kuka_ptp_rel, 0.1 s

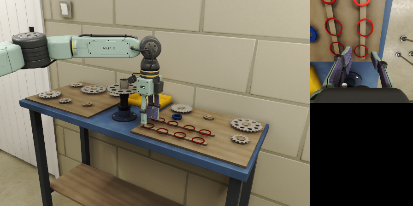R joints -7 98 93 63 -99 -91 34, 815 -267 54, 0 0 -100, -100 0 0, 48. Torso joints 618. Base. Camera 83 -711 424, 81 47 -35, 51 -86 3

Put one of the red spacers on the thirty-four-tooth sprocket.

PTP_REL {A1 -0.08, A2 -0.63, A3 0.17, A4 0.27, A5 0.48, A6 0.46, A7 -0.16}
